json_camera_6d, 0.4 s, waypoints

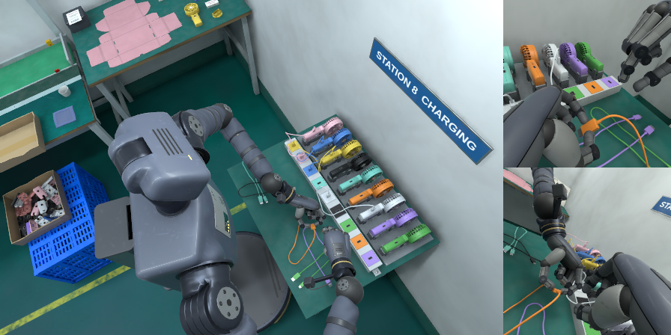R 241 227 1052, 2 2 100, -8 -100 2, 8, tips 15 30 125, 16 63 126, 6 44 74, -10 40 66, -22 39 60. L 219 214 1150, 25 93 26, -97 24 7, 4, tips 19 -33 106, 18 -59 108, 7 -45 62, -10 -43 56, -22 -42 51. Base. Camera 1224, -14 -45 -88
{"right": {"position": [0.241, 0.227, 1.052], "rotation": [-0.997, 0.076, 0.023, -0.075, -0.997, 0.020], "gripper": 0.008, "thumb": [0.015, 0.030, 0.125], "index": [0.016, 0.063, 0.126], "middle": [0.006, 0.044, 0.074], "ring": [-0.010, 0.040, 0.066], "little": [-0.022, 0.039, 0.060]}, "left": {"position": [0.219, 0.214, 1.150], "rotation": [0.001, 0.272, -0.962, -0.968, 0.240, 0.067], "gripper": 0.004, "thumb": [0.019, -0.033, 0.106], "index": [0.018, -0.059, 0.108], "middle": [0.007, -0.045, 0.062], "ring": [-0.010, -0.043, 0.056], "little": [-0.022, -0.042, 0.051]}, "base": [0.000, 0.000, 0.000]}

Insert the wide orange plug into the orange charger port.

{"right": {"position": [0.236, 0.218, 1.060], "rotation": [-0.947, 0.285, 0.150, -0.297, -0.953, -0.057], "gripper": 0.008, "thumb": [0.015, 0.030, 0.124], "index": [0.015, 0.063, 0.126], "middle": [0.006, 0.044, 0.074], "ring": [-0.010, 0.041, 0.065], "little": [-0.021, 0.039, 0.060]}, "left": {"position": [0.218, 0.222, 1.136], "rotation": [0.048, 0.101, -0.994, -0.953, 0.303, -0.015], "gripper": 0.000, "thumb": [0.019, -0.039, 0.103], "index": [0.019, -0.052, 0.104], "middle": [0.007, -0.045, 0.062], "ring": [-0.010, -0.043, 0.055], "little": [-0.021, -0.041, 0.051]}, "base": [0.000, 0.000, 0.000]}
